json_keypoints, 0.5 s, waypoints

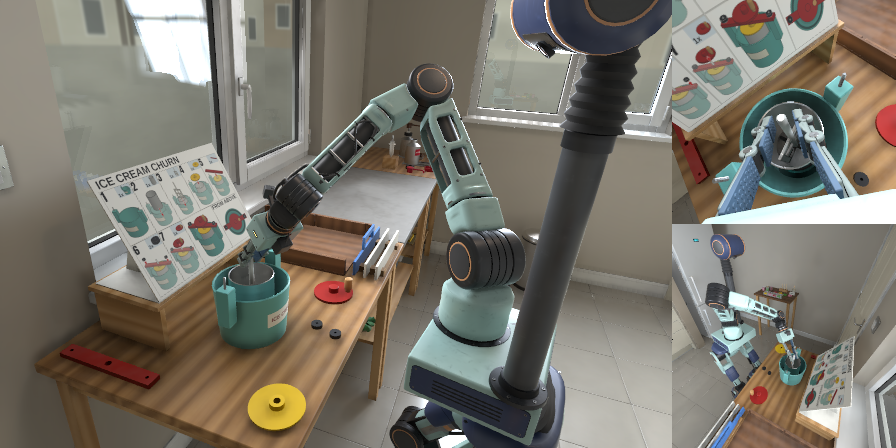R 535 81 208, 64 -20 -74, -29 -96 1, 28. Base. Camera -73 742 687, 46 -79 -40, -86 -51 4
{"arm": {"points": [458.6, 104.9, 297.3, 542.0, 103.7, 207.7, 528.3, 57.7, 208.4]}, "base": [0.0, 0.0, 0.000]}

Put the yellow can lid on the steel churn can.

{"arm": {"points": [397.0, 149.4, 297.4, 481.7, 153.2, 207.6, 465.0, 97.3, 208.5]}, "base": [-0.2, 0.4, 0.000]}
